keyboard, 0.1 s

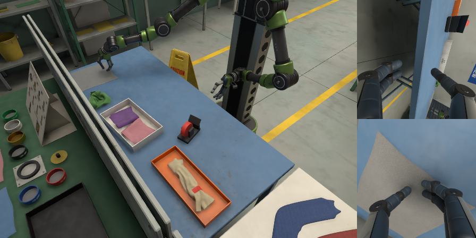R -567 911 1418, -19 98 6, 94 20 -26, 20, tips 0 -19 146, 12 18 146, -12 18 146. L 205 939 1121, -69 50 -52, -40 -87 -30, 59, tips 0 39 145, 12 -38 147, -12 -37 147. Base. Camera 944, -2 72 69, 100 3 0

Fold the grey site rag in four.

R> a1 f1
